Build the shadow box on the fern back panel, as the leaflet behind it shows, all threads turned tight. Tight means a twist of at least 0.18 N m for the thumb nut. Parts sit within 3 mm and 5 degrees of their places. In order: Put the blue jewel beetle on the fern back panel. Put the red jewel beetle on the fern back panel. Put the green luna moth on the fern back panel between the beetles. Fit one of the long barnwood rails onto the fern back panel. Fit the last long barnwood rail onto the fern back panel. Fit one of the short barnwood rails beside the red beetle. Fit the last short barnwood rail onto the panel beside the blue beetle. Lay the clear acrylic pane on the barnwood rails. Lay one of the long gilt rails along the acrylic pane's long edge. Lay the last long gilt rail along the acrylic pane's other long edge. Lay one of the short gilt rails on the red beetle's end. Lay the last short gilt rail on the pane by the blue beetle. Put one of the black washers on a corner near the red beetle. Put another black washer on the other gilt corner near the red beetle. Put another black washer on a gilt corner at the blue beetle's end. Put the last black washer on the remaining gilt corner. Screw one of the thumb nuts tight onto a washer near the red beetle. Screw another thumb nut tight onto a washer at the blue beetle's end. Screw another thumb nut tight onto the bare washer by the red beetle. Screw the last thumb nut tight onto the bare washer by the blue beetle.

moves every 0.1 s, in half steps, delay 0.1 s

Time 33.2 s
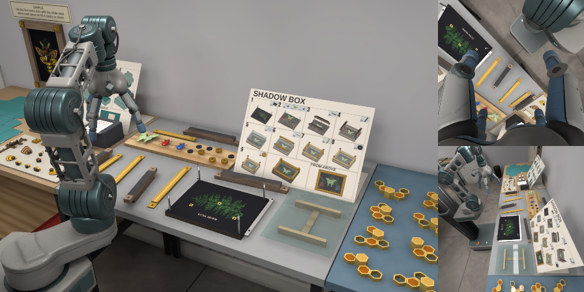C529 R421634537500600500411500546160t500407658i593500658m500593658r407500658e409595471

hold
R500494500
R500482500e500482500
R500466500e500464500
R500452500e500454500
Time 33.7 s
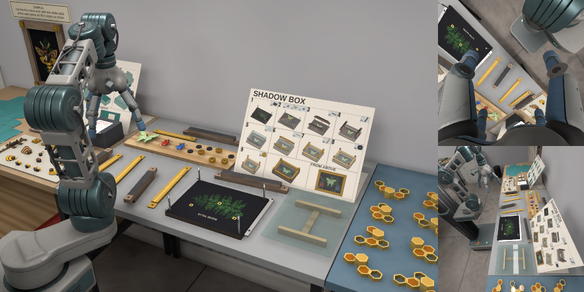C529 R421631537500600500411500546160t500407658i593500658m500593658r407500658e409594471

R500448500e501456503
R500452500e499458502
R500458500e500458500
R500458500e500458500
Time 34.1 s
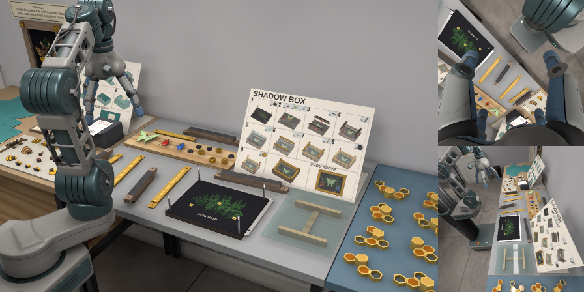C529 R421621537500600500411500546160t500407658i593500658m500593658r407500658e409584471

R500460500e500458500
R500472500e500460496
R500488500e500476496
hold
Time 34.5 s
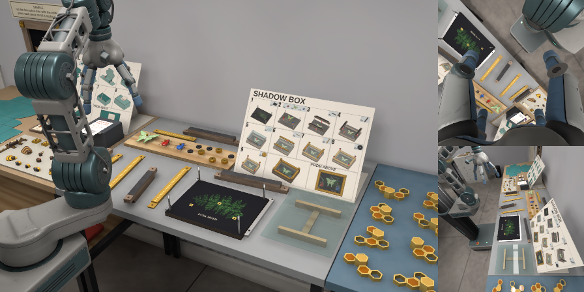C529 R421614537500600500411500546160t500407658i593500658m500593658r407500658e409575471

hold
hold
hold
B501500499
B509500491
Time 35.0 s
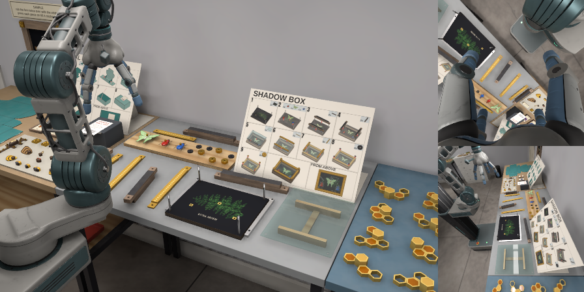C529 R421614537500600500411500546160t500407658i593500658m500593658r407500658e409575471

B523500478
B538499464
B549498454
R504500502 B556497448
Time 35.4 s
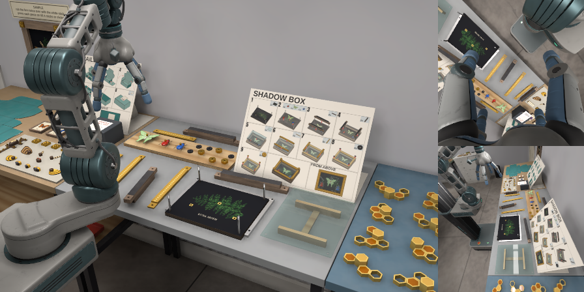C529 R430614542500600500414500551160t500407658i593500658m500593658r407500658e414575476

B557497447
B554497451
B547498459
B536499470
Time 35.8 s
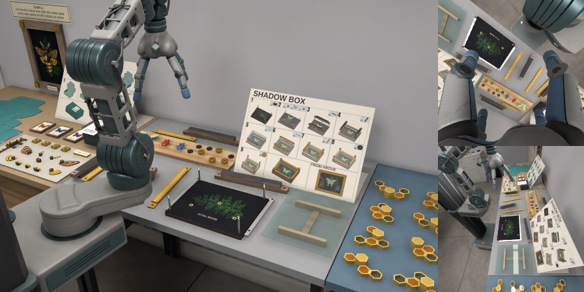C529 R458614552500600500424500565160t500407658i593500658m500593658r407500658e431575490

B521499482
R494498498
hold
hold
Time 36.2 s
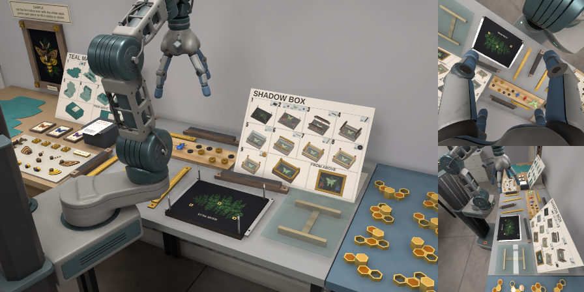C529 R470614555500600500428500569160t500407658i593500658m500593658r407500658e439575495

hold
hold
hold
hold
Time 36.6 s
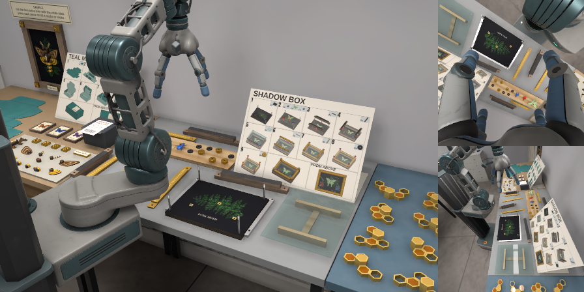C529 R469614555500600500428500569160t500407658i593500658m500593658r407500658e439575495

hold
Ri501500499r499500499
Ri508500496r492500496
Ri518500491r482500491
Ri526500484r474500484
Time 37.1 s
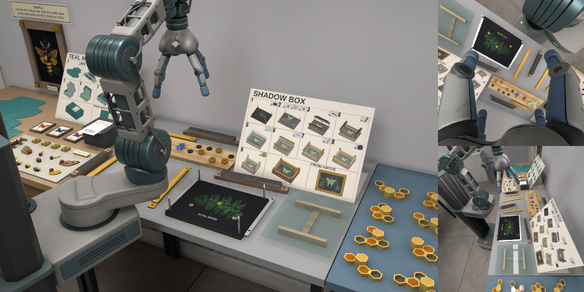C529 R469614555500600500428500569160t500407658i597500656m500593658r403500656e439575495

Ri520500487r480500487
Ri514500490r486500490
Ri508500493r492500493
hold
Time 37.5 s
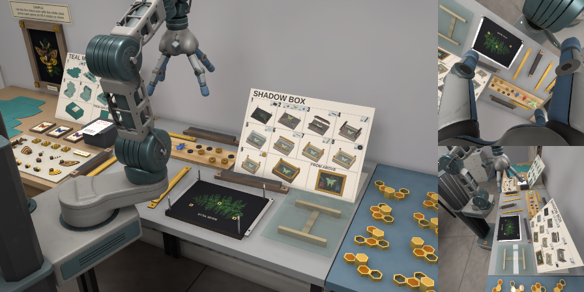C529 R469614555500600500428500569160t500407658i620500641m500593658r380500641e439575495

hold
Rt500503499m500502498
Rt500519505m500487504
Rt500529506m500484505
Rt500529505m500484505
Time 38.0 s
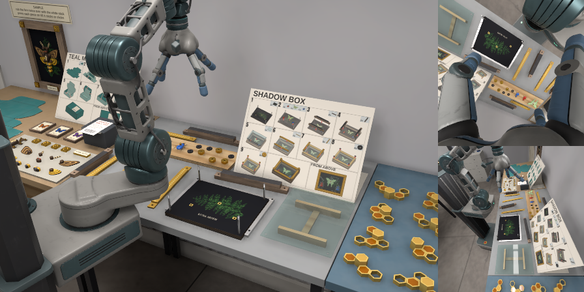C529 R469614555500600500428500569152t500417660i624500638m500589659r376500638e439575495

Rt500530502m500483504
Rt500529499m500483503
Rt500529496m500483502
Rt500526494m500483501
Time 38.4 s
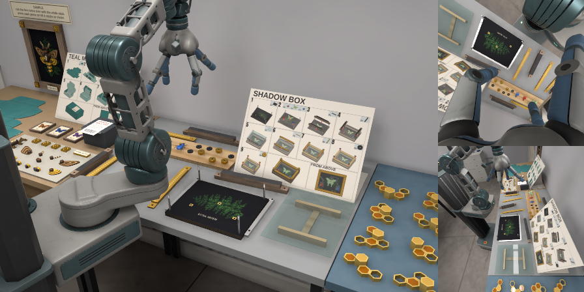C529 R469614555500600500428500569094t500456663i624500638m500568664r376500638e439575495

Rt500520495m500483500
Rm500483499
Rt500505499m500483499
Rm500483498
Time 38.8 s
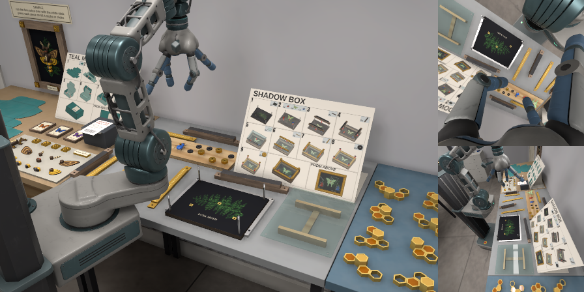C529 R469614555500600500428500569050t500479657i624500638m500549664r376500638e439575495

R503500499500504500500t500503500m500472494
R519500501500520500500t500503499m500476492
R540500503500542500500t500509496i498500502m500473489r502500502
R565500505500568500500t500502499i500500499m500490496r500500499
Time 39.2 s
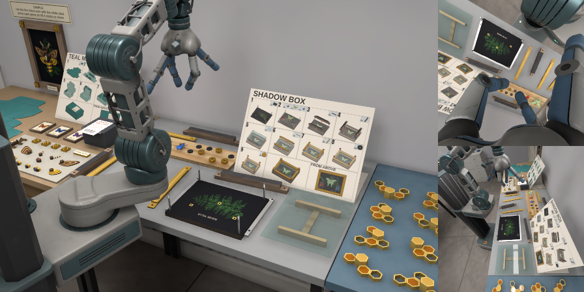C529 R472614555500600500435500576020t500482657i624500638m500522658r376500638e439574495

R581500507500588500500t500505498i498500502m500488495r502500502
R590504506500598500500t500507496i495500505m500487493r505500505
R595514506501600498500t500498501i501500499m500502501r499500499
R593538505499598497500t500494503m500509505
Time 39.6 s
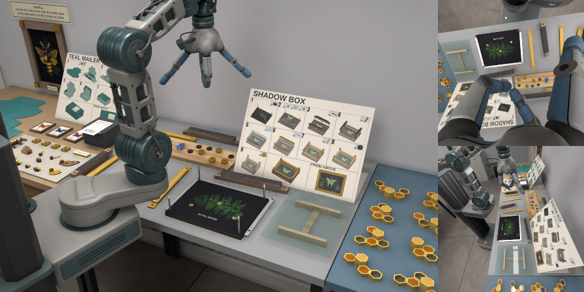C529 R489614556499600500494500600000t500490653i621500641m500506651r379500641e443573504

R584568506499590497500t500493504
R556602505501562498500
R527624502501530498500
R507634499501510498500
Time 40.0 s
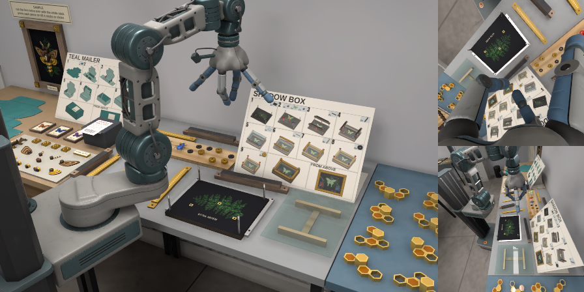C529 R504631557500600500546501589015t500483657i624500638m500517657r376500638e449573511

R500636500
R497638501
R497636501
R498632499
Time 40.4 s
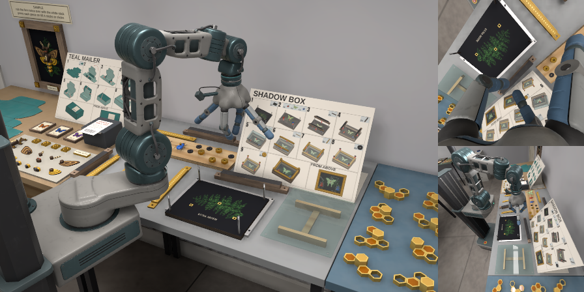C529 R504660557500600499549501587015t500483657i624500638m500517657r376500638e451573512

R498622499
R496596500
R496566500
R497534501
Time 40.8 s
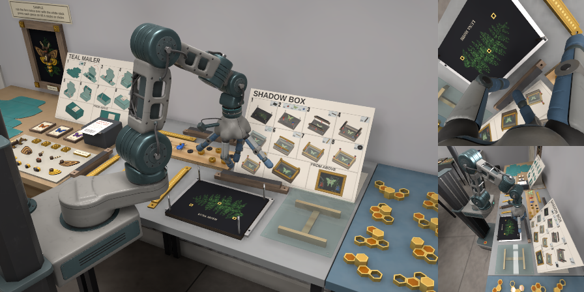C529 R504683557500600499549501587015t500483657i624500638m500517657r376500638e459575519

hold
R498500499
hold
R500504500
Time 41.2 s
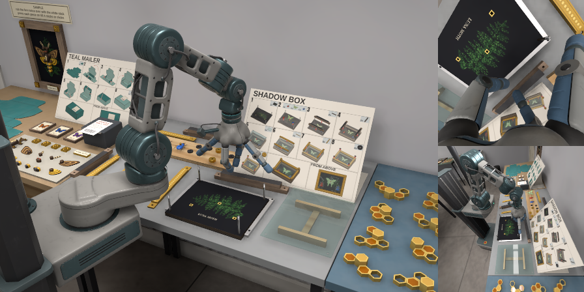C529 R504685557500600500548500588015t500483657i624500638m500517657r376500638e460576520

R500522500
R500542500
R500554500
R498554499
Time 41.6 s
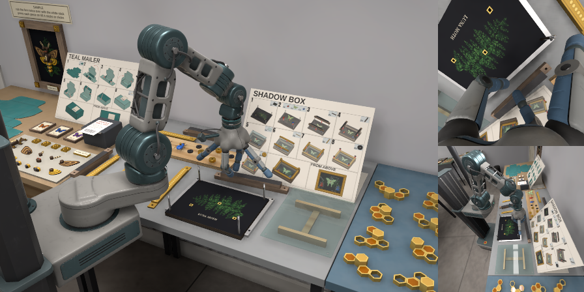C529 R504691557500600500548500588015t500483657i624500638m500517657r376500638e463577522

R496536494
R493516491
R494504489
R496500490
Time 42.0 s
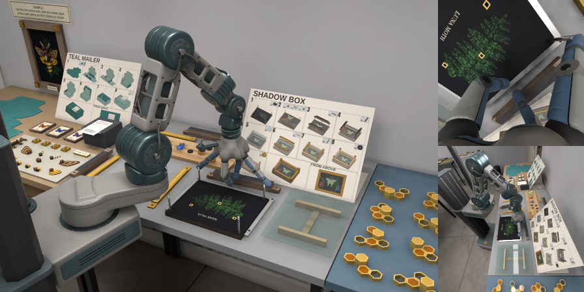C529 R503698556500600500548500588015t500483657i624500638m500517657r376500638e466579525

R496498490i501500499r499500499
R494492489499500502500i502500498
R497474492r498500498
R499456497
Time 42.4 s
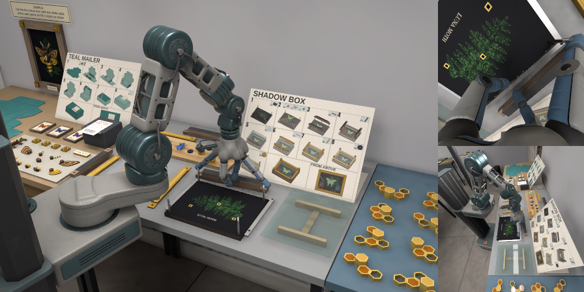C529 R502697554500600500548500588015t500483657i624500638m500517657r376500638e466578523

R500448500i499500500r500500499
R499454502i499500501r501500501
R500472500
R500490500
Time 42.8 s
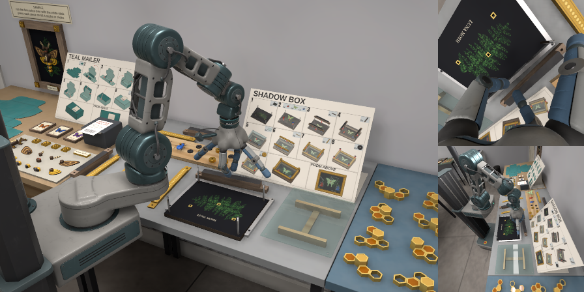C529 R502687554500600500548500588015t500483657i625500637m500517657r375500638e460576518

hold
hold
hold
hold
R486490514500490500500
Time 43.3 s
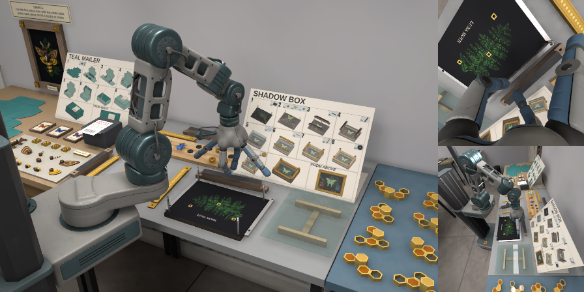C529 R502687554500600500548500588015t500483657i625500638m500517657r376500638e460576518

R468480530500478500500e483496495
R441482556500460500500
R420492575500444500500
R405500591500434500500
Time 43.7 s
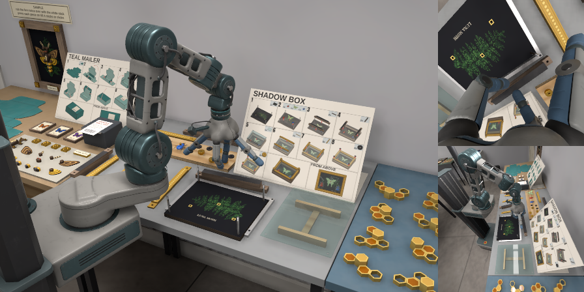C529 R491684565500600500523500597015t500483657i625500638m500517657r376500638e455575520

R403500596500432500500
R410498599502432501500
R418500605502430501500
R430500614500430500500
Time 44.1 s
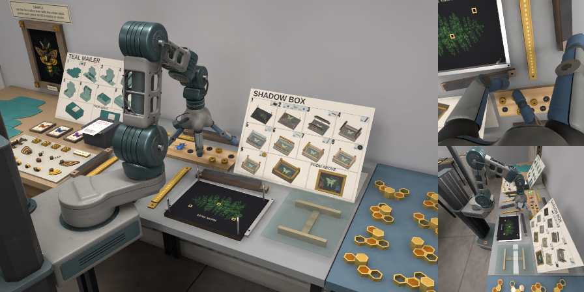C529 R474683583500600500479500598015t500483657i625500638m500517657r376500638e450575528

R440500620500432500500
R449500626502432501500
R456502625502434501500
R463506617502438501500
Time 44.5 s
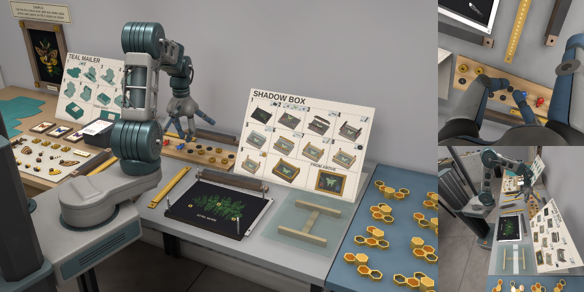C529 R461684609500600500433500575015t500483657i625500638m500517657r376500638e447580547

R469514604502446501500
R479526567503466499500
R490536530503484499500
R499526508
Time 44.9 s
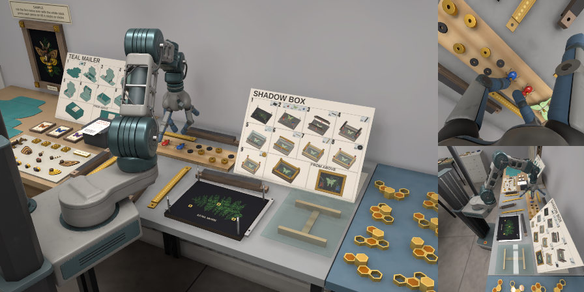C529 R455688627500600499413500549015t500483657i625500638m500517657r376500638e444588564

hold
hold
R501498498500500500500
hold
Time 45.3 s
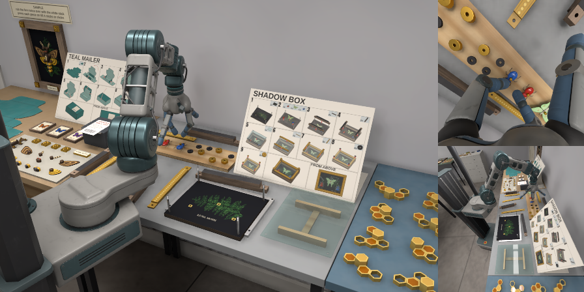C529 R455690628500600500412500548015t500483657i625500638m500517657r376500638e444590565

hold
R500516500
R503534499
R503540499500502500500
R503536499
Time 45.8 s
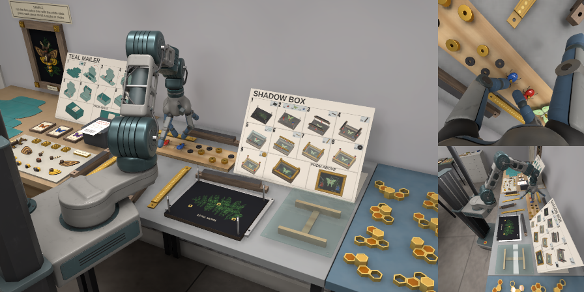C529 R455693627500600500412500548015t500483657i625500638m500517657r376500638e445591567

R500530500
R500522500
R500512500
hold
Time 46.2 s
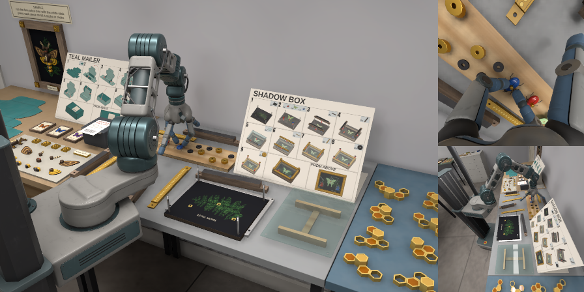C529 R456700628500600500413500549015t500483657i625500638m500517657r376500638e445593569

hold
hold
Rt500505500m500495500
hold
R500502500t500505500
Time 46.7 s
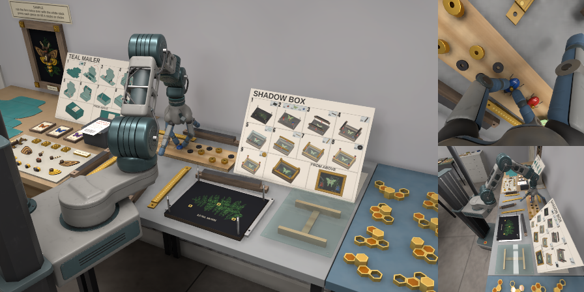C529 R456700627500600500413500549009t500486657i625500638m500514657r376500638e445594569

Rt500505500m500495500
Rt500505500m500495500
Rt500501499m500498499
Rt500503497i498500502m500493495r502500502
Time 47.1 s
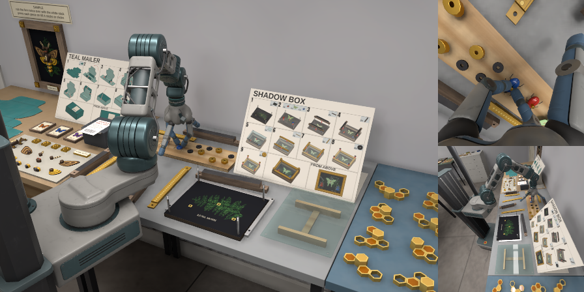C529 R456700627500600500413500549004t500489658i625500638m500512659r376500638e445594569

Rt500505496i493500506m500490494r506500506
R500496500i493500506m500491495r507500506
R500490500t500505498i493500506m500493497r507500506
R500484500t500503499i493500505m500496498r506500505
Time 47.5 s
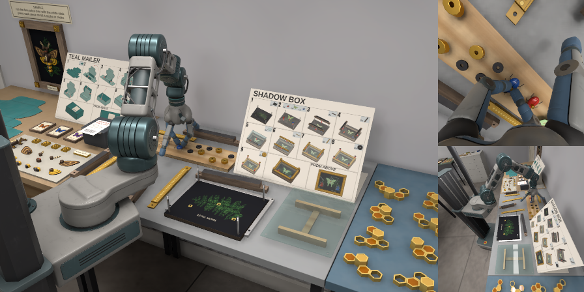C529 R456700627500600500413500549003t500489657i619500643m500511657r381500643e445594569

R501478498i494500505
R501460498i497500502r501500500
R505444493i497500502
R525442460i502500499r498500498
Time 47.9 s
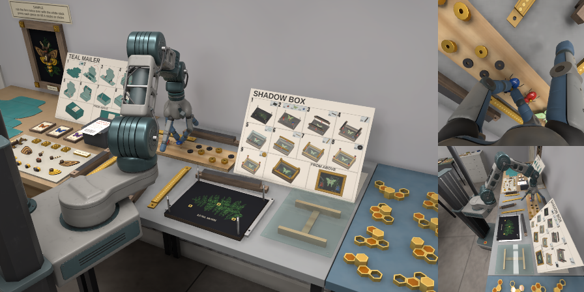C529 R456694627500600500413500549004t500489657i613500647m500512657r385500646e445591567

R551452423
R569470399i501500499
R573488389i502500499m500494497
R574498387t500504498i500500499r501500500
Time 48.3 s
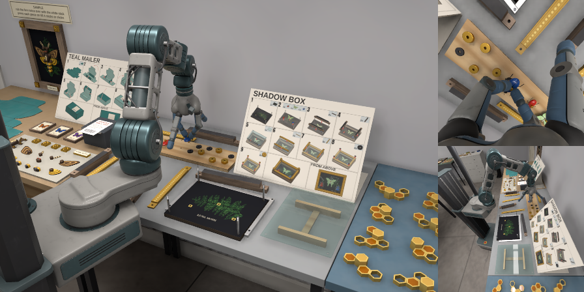C529 R467685611500600501413500549004t500489657i614500647m500512657r384500645e449584553

R574500386i498500502m500493497r502500501
R573500383t500505498i496500503m500492496r504500503
R569500383t500506497i493500505m500491495r507500505
R562500380i495500503r507500505
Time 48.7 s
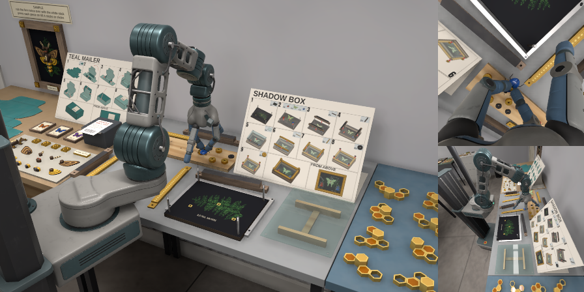C529 R482685586500600501413499549004t500489657i612500648m500511657r386500647e455579535

R555500375r507500505
R544500371i496500502r506500503
R536500368i495500503r503500502
R532500368i494500504r501500500
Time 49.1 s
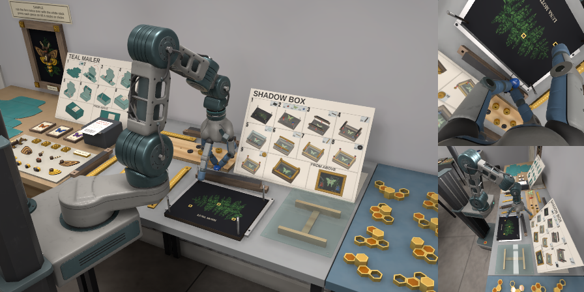C529 R493685560500600501413499549003t500489657i607500651m500512657r395500652e458576518

R530500368i494500503r503500501
R530500368
R529504371i499500500r504500502
R526516383i498500501r506500503
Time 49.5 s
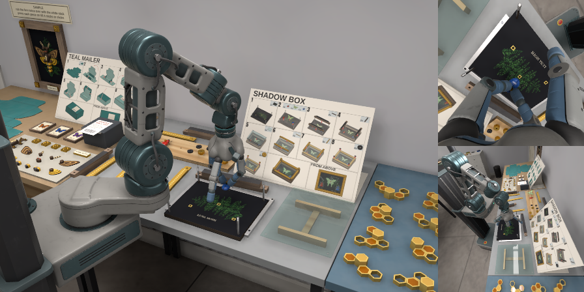C529 R500685532500600501413499549003t500489657i600500655m500512657r398500653e456574500

R520532402i497500501
R513544442
R504546480
R500530500
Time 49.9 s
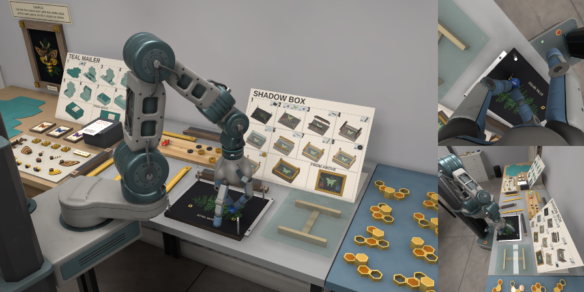C529 R503693515499600501413499549003t500489657i598500656m500512657r402500656e459574492

hold
R500500500t500504498i501500500m500492497r499500500
Rt500503499i504500498m500495498r496500498
Rt500502499i508500496m500496498r492500496
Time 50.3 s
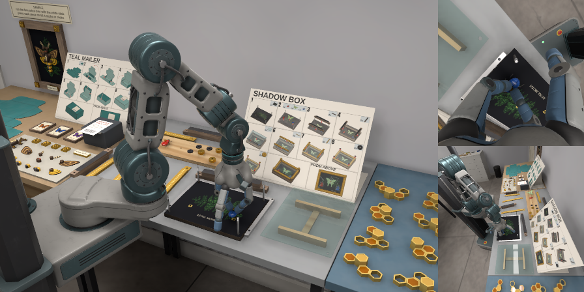C529 R503695515500600500413500549003t500489657i598500656m500512657r402500656e461575494

Ri510500495r491500495
R499506502i509500495r491500495
R498518506
R498524506i504500497r496500497
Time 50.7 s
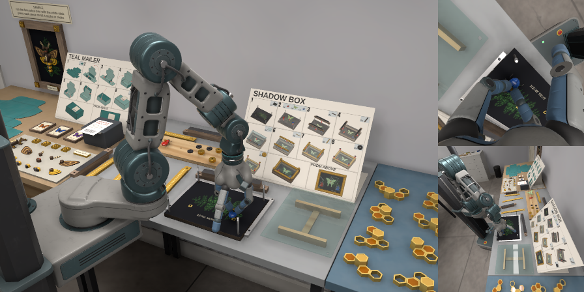C529 R503696515500600500413500549004t500489657i608500651m500512657r393500651e462575494

R498522504
R499514502
hold
hold
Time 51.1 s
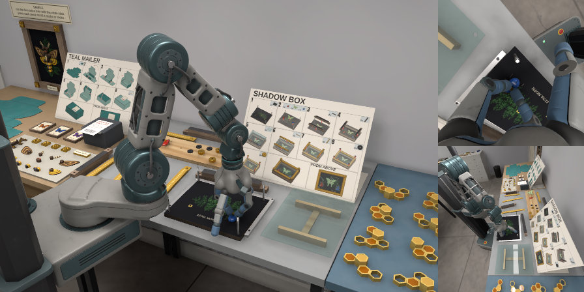C529 R503700516500600500413500549004t500489657i611500648m500512657r390500649e465576496

hold
R503502503
R504502506
R504504506
